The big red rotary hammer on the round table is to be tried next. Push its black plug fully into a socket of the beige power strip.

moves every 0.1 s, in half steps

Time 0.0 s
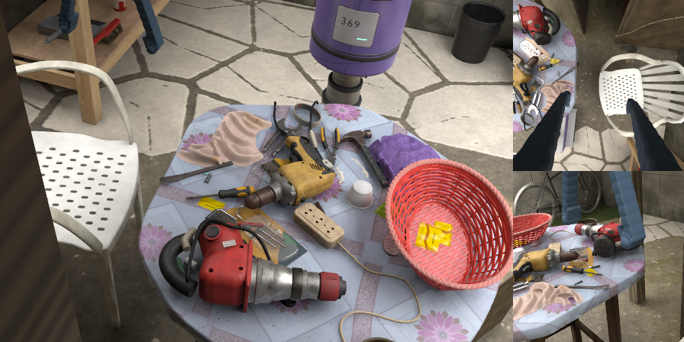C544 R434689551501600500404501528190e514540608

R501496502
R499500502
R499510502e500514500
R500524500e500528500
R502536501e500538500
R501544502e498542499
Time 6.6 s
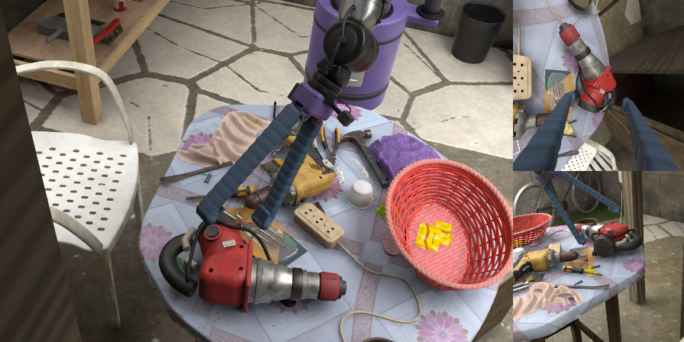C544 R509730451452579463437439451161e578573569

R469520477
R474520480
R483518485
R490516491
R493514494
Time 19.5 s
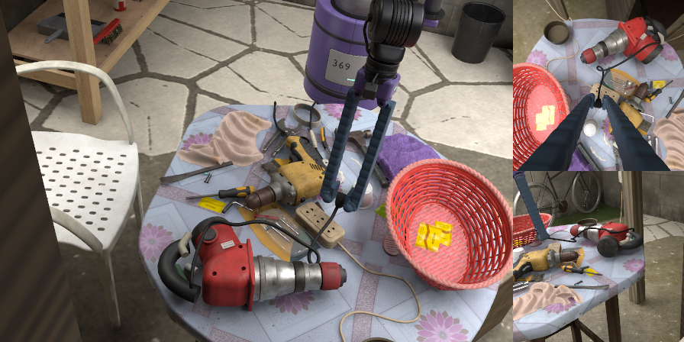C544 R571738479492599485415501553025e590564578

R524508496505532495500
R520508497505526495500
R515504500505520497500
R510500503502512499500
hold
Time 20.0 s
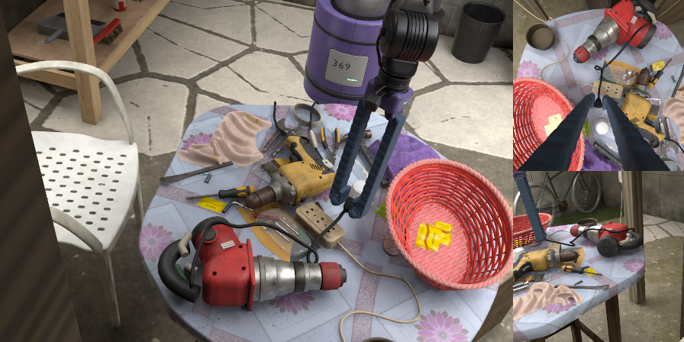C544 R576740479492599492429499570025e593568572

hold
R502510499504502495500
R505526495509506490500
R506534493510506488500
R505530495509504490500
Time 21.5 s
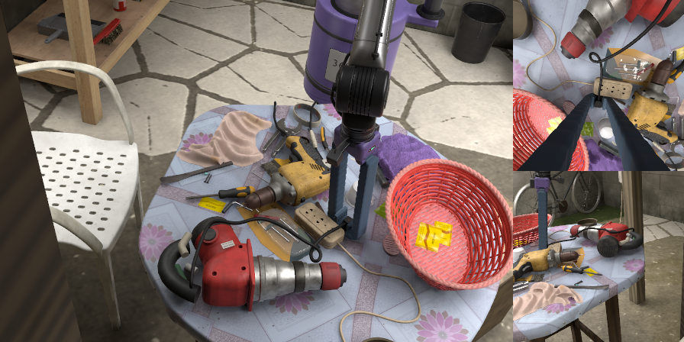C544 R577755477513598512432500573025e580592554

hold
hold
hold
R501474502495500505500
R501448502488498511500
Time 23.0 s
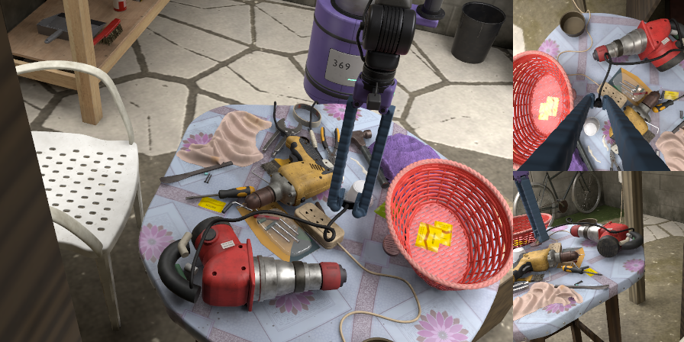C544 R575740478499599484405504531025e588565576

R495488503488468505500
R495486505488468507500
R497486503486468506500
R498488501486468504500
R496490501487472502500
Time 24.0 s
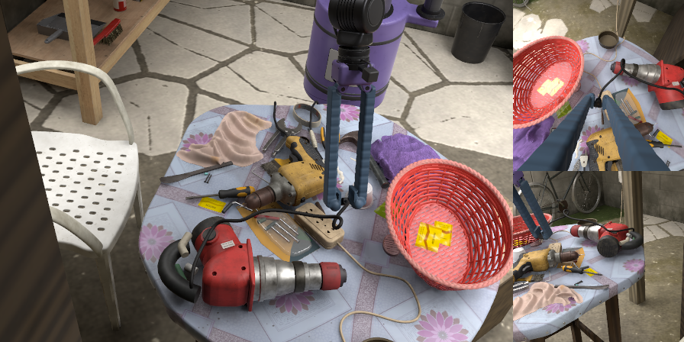C544 R573737477509592462402502481025e581558586

R498498499489484495500
R499496498489482495500
R499498498489482495500
R497498497487484496500
R497498495485480494500
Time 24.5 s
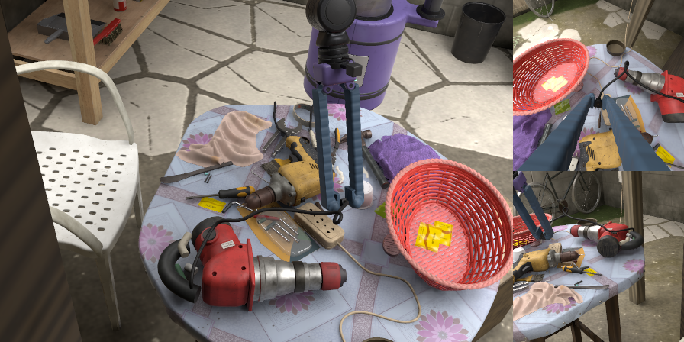C544 R572738476519587455406503466025e573559587

R498496493483476493500
R498496493481474493500
R498496493479474492500
R496496493477472492500
R496498491478472490500
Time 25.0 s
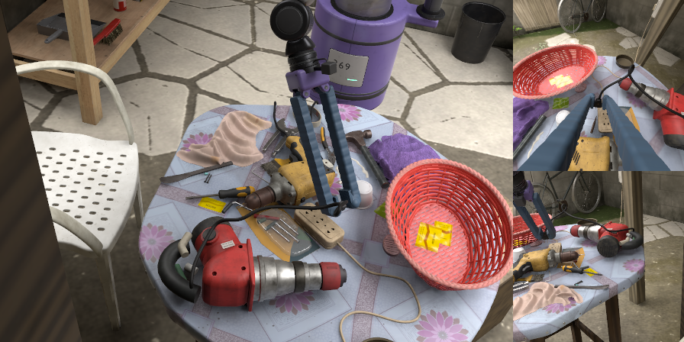C544 R571737473537576447417501444025e559566584

R494504486475480485500
R491512481474488482500
R489510480476496483500
R492508485479500486500
R494502492488502492500
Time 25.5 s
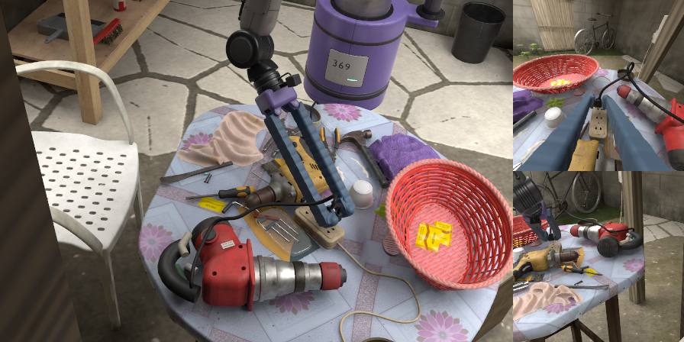C544 R568740468552558438424500436025e541583577

hold
R502496501
hold
hold
R501496502498500501500
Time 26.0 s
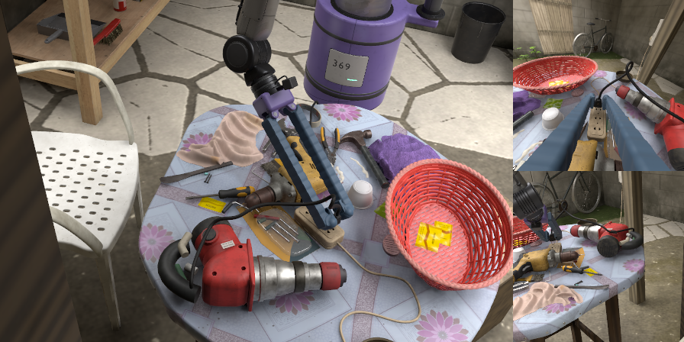C544 R568741468553556436423500436025e540584576

hold
hold
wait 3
R499496502
R498496499497500497500
R495496495494500492500
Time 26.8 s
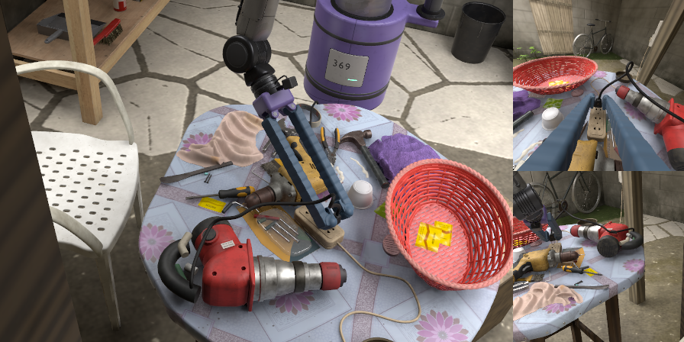C544 R568741468553555436423499436025e539585576

R495500495494500492500
R498502499
R499504502
R501504502
R501504502
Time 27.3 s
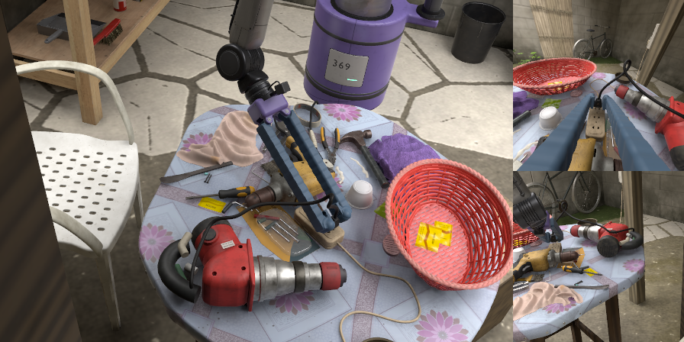C544 R567742467555552434423501436025e535589574

R501504502
hold
R499494502
hold
R502494501
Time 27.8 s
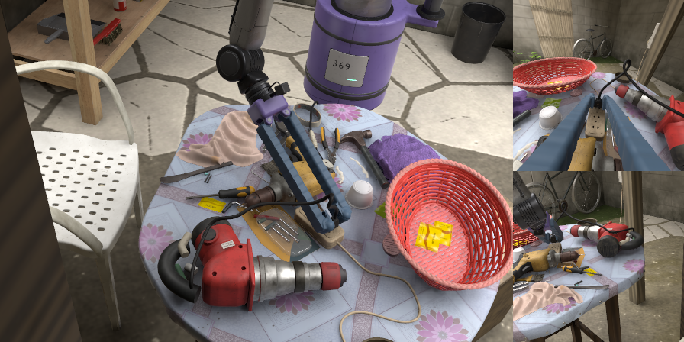C544 R567743467555552434423501436025e535589574

hold
hold
hold
R499500502
R499506502
R499512502
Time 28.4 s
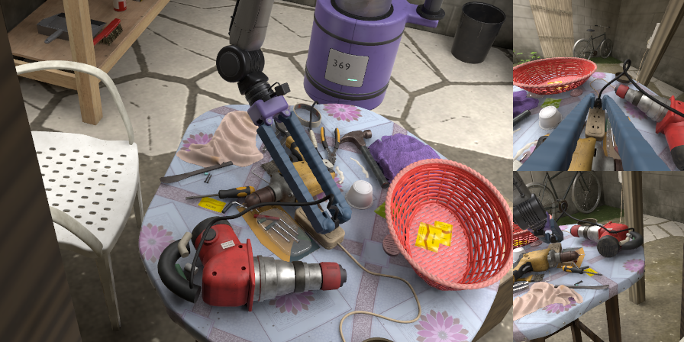C544 R567743467555551434423501436025e535590574

R499514502
R499514502
R499518502
R500518500
R500516500
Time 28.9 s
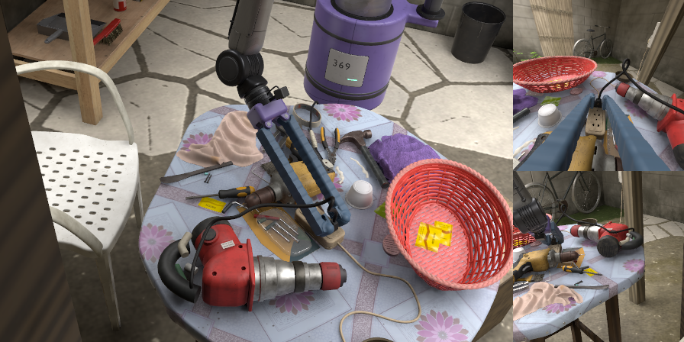C544 R567745467555551434423500436025e534592573

hold
hold
R500500500
R500490500
R493482496
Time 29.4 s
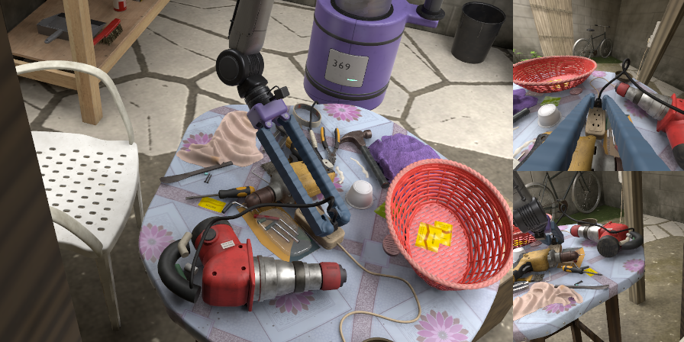C544 R567745467555552434423501436025e534591573

R486480492
R480488488
R475494485
R473494484
R475496485
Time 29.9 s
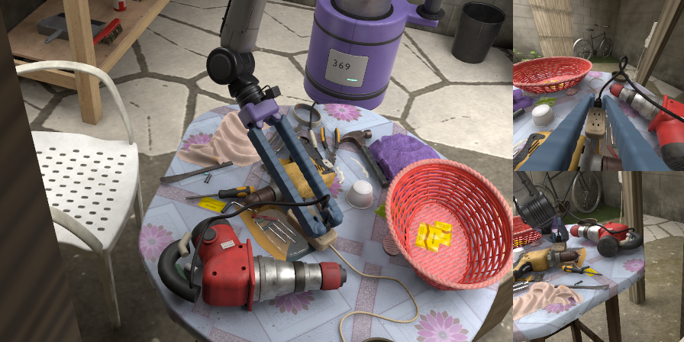C544 R561743463555552435423501436025e533592574

R480502488
R486506492
R492506498
hold
hold
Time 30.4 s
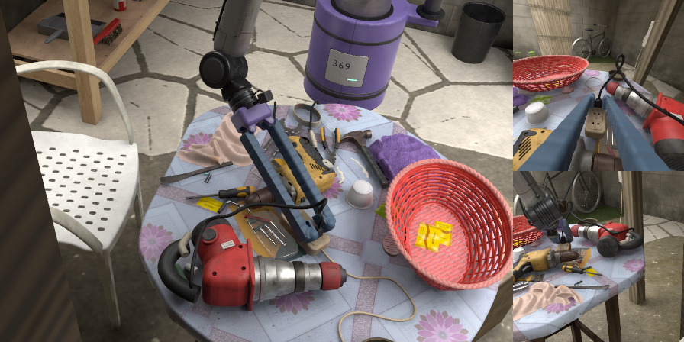C544 R558744461555552434423501436025e531595573

hold
R502496501
hold
R502496501
R502496501
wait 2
R501496502500500500540
hold
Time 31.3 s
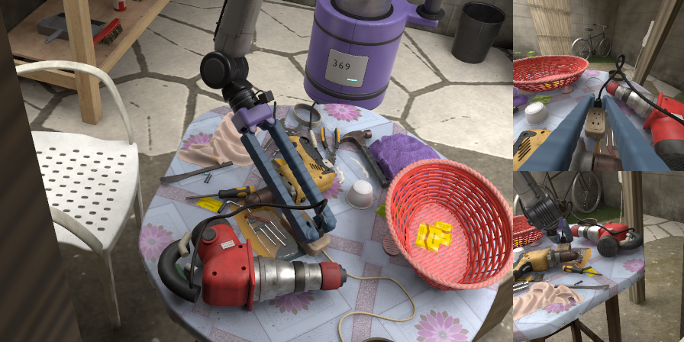C544 R558744461555552434423501436029e531595573

hold
hold
hold
hold
hold
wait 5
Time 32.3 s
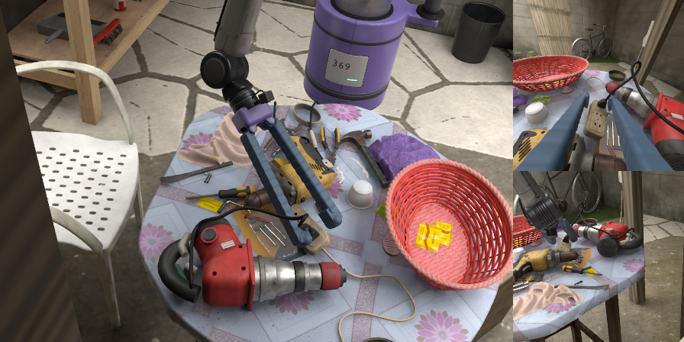C544 R558744461555552434423501436065e531594573

R501494504500500500488
R505494505500500500477
R507494506
R507494506500500500489
R505494505
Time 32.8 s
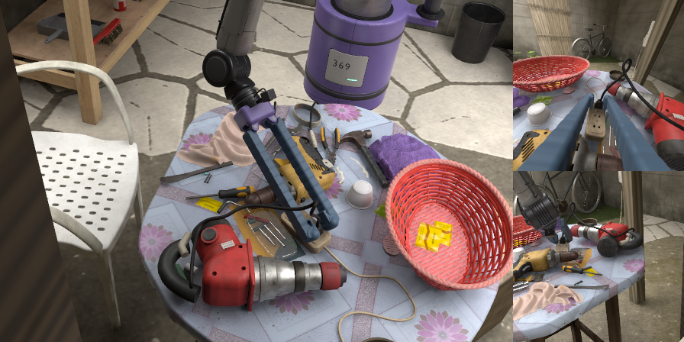C544 R559744462555552434423501436032e532593573

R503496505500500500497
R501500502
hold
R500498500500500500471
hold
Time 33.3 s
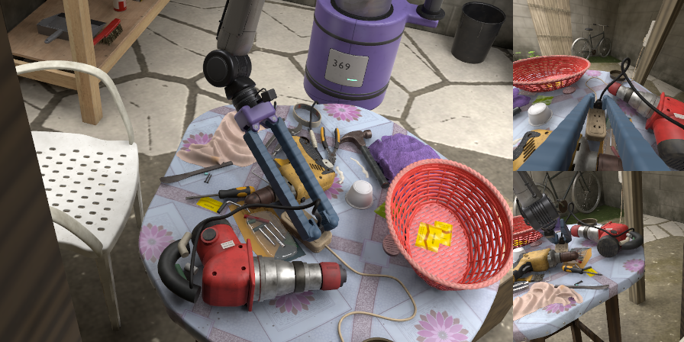C544 R559744462555552434423501436026e532593573

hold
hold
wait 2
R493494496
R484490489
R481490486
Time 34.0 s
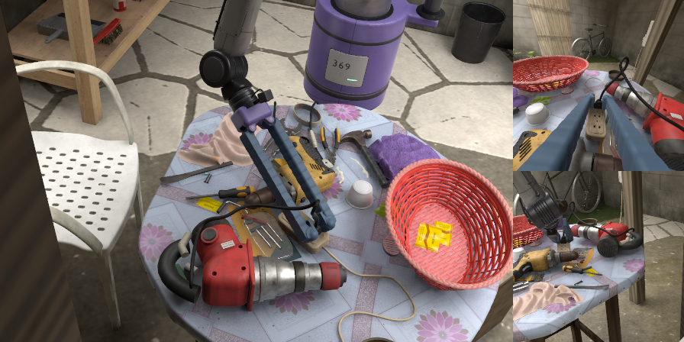C544 R557744460555552435423501436026e531594573

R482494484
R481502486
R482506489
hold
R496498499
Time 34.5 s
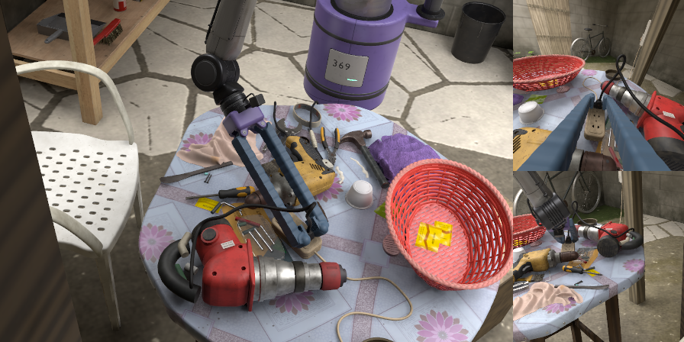C544 R553745457555552434423501436027e529597572

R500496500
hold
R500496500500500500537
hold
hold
